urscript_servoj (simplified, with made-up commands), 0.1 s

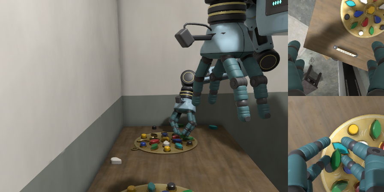R joints -39 9 32 110 51 -71 17, 249 -372 74, 32 28 -91, 65 -76 0, 16, tips 19 -16 131, 19 16 131, -19 17 132, -19 -17 132. L joints 73 43 -83 110 -103 89 -24, 431 137 289, 0 0 -100, 0 -100 0, 112, tips 19 66 131, 19 -66 131, -19 -66 131, -19 66 131. Torso joints 871. Base. Camera 702 488 374, -33 -93 -15, -94 33 -4
right: servoj([-0.6853, 0.1541, 0.5499, 1.9188, 0.8836, -1.2332, 0.2906])
right: rq_move(219)
right: set_thumb([0.019, -0.016, 0.131])
right: set_index([0.019, 0.016, 0.131])
right: set_middle([-0.019, 0.017, 0.132])
right: set_ring([-0.019, -0.017, 0.132])
left: servoj([1.2765, 0.7555, -1.4529, 1.9159, -1.7984, 1.5613, -0.4225])
left: rq_move(0)
left: set_thumb([0.019, 0.066, 0.131])
left: set_index([0.019, -0.066, 0.131])
left: set_middle([-0.019, -0.066, 0.131])
left: set_ring([-0.019, 0.066, 0.131])
set_torso([0.871])
set_base([0.000, 0.000, 0.0000])

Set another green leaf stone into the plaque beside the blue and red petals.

right: servoj([-0.6719, 0.2980, 0.6737, 1.7269, 1.0704, -1.2837, 0.0932])
right: rq_move(218)
right: set_middle([-0.019, 0.013, 0.130])
right: set_ring([-0.019, -0.012, 0.130])
set_base([0.000, 0.000, 0.0001])
